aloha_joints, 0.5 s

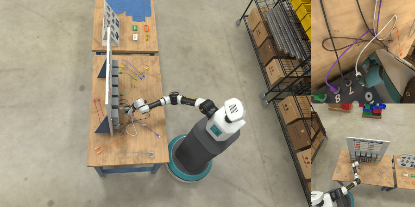R joints 11 53 77 39 -61 -93, 444 -685 96, 28 -81 -52, 38 59 -71, 16, tips 15 25 125, 15 69 125, 6 43 74, -10 40 66, -21 39 59. Torso joints 359. Base. Camera 954 41 1968, -37 -29 -88, -77 62 12
[0.195, 0.928, 1.336, 0.678, -1.068, -1.628, 0.17, 0.015, 0.025, 0.125, 0.015, 0.069, 0.125, 0.006, 0.043, 0.074, -0.010, 0.040, 0.066, -0.021, 0.039, 0.059, 0.359, 0.000, 0.000, 0.000]

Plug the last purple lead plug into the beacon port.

[-0.152, 1.158, 1.656, 0.817, -1.001, -1.231, 0.16, 0.015, 0.025, 0.124, 0.015, 0.069, 0.125, 0.006, 0.043, 0.074, -0.010, 0.040, 0.066, -0.021, 0.039, 0.059, 0.359, 0.000, 0.000, 0.000]
